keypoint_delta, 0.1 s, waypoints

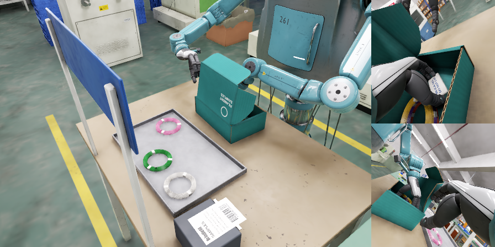R 8 536 999, 19 71 -68, 19 -70 -68, 59, tips 15 9 125, 20 82 125, 4 84 125. L 95 636 904, -6 100 1, 99 6 -14, 58, tips 14 -9 124, 21 -81 125, 3 -84 124. Base. Camera 657, -4 61 79, 100 6 0

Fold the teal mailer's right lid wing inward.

R565490456473503498446496487t500500500i502504500m500500500 L499514498496497500526504496t501485499i500505500m501505501 B500500500
